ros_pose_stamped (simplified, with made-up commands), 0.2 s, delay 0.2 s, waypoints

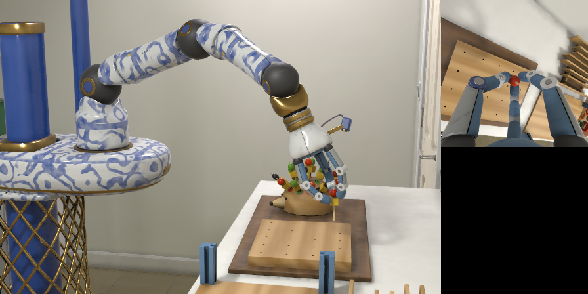R 698 -347 138, 44 -9 -89, -6 -100 8, 16, tips 0 -16 147, 14 8 147, -13 8 147. Base. Camera 765 -1654 503, -22 95 -20, 98 22 -1
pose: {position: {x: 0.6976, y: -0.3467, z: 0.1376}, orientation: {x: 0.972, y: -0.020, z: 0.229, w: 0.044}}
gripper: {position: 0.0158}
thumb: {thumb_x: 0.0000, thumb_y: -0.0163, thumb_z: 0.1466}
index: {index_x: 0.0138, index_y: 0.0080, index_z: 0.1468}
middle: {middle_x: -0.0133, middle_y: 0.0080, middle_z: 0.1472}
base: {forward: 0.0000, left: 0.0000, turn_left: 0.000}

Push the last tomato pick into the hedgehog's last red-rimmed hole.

pose: {position: {x: 0.6648, y: -0.2926, z: 0.1576}, orientation: {x: 0.962, y: -0.158, z: 0.221, w: 0.004}}
gripper: {position: 0.0012}
thumb: {thumb_x: 0.0000, thumb_y: -0.0103, thumb_z: 0.1446}
index: {index_x: 0.0081, index_y: 0.0049, index_z: 0.1444}
middle: {middle_x: -0.0063, middle_y: 0.0030, middle_z: 0.1432}
base: {forward: -0.0002, left: 0.0000, turn_left: 0.000}
